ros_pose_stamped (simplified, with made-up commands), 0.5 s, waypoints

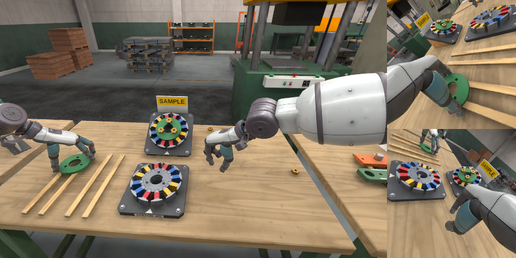R 718 -46 75, 0 0 -100, 64 77 0, 14, tips 21 34 153, 23 82 155, 9 54 93. L 744 522 29, 0 -1 -100, -63 78 -1, 106, tips 21 5 154, 30 -122 156, 5 -121 154. Base. Head 4 32. Camera 238 6 520, 85 6 -53, 7 -100 0
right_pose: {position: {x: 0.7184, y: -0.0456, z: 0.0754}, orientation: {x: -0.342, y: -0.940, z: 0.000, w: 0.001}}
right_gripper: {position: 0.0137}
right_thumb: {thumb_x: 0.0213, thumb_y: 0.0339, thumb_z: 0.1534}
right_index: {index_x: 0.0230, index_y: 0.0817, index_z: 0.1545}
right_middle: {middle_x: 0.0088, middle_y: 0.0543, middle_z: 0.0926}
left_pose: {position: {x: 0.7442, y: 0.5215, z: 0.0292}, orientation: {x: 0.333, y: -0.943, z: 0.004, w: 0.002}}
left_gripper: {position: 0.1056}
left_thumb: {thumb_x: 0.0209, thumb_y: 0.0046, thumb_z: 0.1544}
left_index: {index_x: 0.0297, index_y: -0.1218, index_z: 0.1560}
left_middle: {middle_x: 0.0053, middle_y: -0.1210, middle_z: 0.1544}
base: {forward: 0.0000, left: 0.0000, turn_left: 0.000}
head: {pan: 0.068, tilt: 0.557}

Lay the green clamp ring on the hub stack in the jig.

right_pose: {position: {x: 0.7185, y: -0.0454, z: 0.0754}, orientation: {x: -0.342, y: -0.940, z: 0.000, w: 0.001}}
right_gripper: {position: 0.0144}
right_thumb: {thumb_x: 0.0214, thumb_y: 0.0339, thumb_z: 0.1534}
right_index: {index_x: 0.0227, index_y: 0.0819, index_z: 0.1545}
right_middle: {middle_x: 0.0080, middle_y: 0.0548, middle_z: 0.0924}
left_pose: {position: {x: 0.7436, y: 0.5190, z: 0.0590}, orientation: {x: 0.334, y: -0.943, z: 0.004, w: 0.002}}
left_gripper: {position: 0.0906}
left_thumb: {thumb_x: 0.0220, thumb_y: -0.0328, thumb_z: 0.1563}
left_index: {index_x: 0.0287, index_y: -0.1000, index_z: 0.1589}
left_middle: {middle_x: 0.0055, middle_y: -0.1053, middle_z: 0.1543}
base: {forward: 0.0000, left: 0.0001, turn_left: 0.000}
